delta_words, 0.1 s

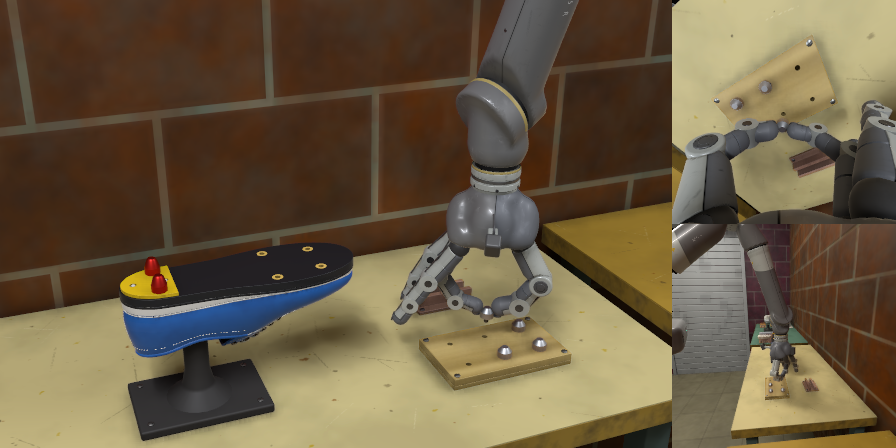R 189 572 1000, 0 100 0, -98 0 21, 10, tips 0 -19 158, 30 107 171, 0 14 160, -30 105 171. Base. Camera 626, 0 41 91, 100 1 0

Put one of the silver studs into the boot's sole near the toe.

R left 1 up 49 cw 1 close 10t500507496i500499501m500489494r500493504 B500500500
